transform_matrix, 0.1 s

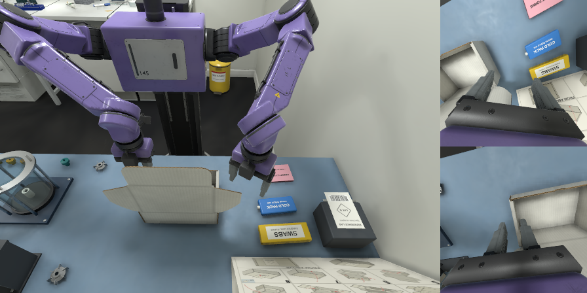R 496 -8 133, 1 0 -100, 2 100 0, 30. L 558 298 169, 0 -1 -100, 53 85 -1, 80. Base. Camera 876 211 655, -68 2 -73, 1 100 2
right matrix: -1.000 0.019 0.007 0.496 0.019 1.000 0.002 -0.008 -0.007 0.002 -1.000 0.133; gripper: 0.030
left matrix: -0.850 0.527 -0.002 0.558 0.527 0.850 -0.011 0.298 -0.004 -0.011 -1.000 0.169; gripper: 0.080
base: 0.000 0.000 0.000

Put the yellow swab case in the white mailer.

right matrix: -1.000 0.019 0.007 0.496 0.019 1.000 0.001 -0.008 -0.007 0.002 -1.000 0.132
left matrix: -0.632 0.775 0.003 0.595 0.775 0.632 -0.002 0.353 -0.003 0.001 -1.000 0.164
